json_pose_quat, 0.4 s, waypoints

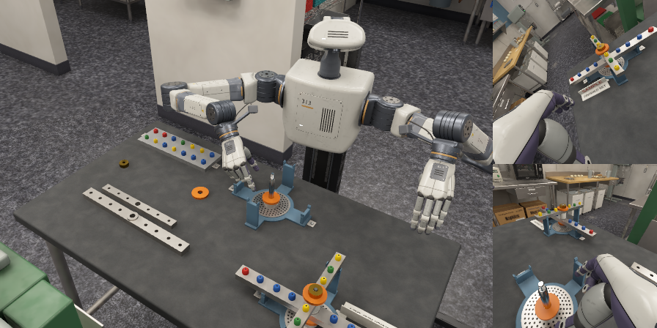R 507 -83 118, -15 51 -85, 95 30 1, 56, tips 15 -3 125, 15 93 127, 6 44 74, -10 41 66, -21 39 59. L 557 384 212, 0 0 -100, -100 0 0, 96, tips 15 12 123, 21 -106 124, 4 -106 125, -13 -107 122, -28 -104 102. Base. Camera 1465 308 971, -73 -32 -61, -41 91 2
{"right": {"position": [0.507, -0.083, 0.118], "rotation": [0.220, -0.569, -0.775, -0.166], "gripper": 0.056, "thumb": [0.015, -0.003, 0.125], "index": [0.015, 0.093, 0.127], "middle": [0.006, 0.044, 0.074], "ring": [-0.010, 0.041, 0.066], "little": [-0.021, 0.039, 0.059]}, "left": {"position": [0.557, 0.384, 0.212], "rotation": [0.000, 0.707, -0.707, 0.000], "gripper": 0.096, "thumb": [0.015, 0.012, 0.123], "index": [0.021, -0.106, 0.124], "middle": [0.004, -0.106, 0.125], "ring": [-0.013, -0.107, 0.122], "little": [-0.028, -0.104, 0.102]}, "base": [0.000, 0.000, 0.000]}

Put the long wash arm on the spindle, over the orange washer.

{"right": {"position": [0.567, -0.168, 0.116], "rotation": [0.215, -0.622, -0.733, -0.170], "gripper": 0.032, "thumb": [0.015, 0.015, 0.124], "index": [0.015, 0.078, 0.125]}, "left": {"position": [0.557, 0.383, 0.213]}}
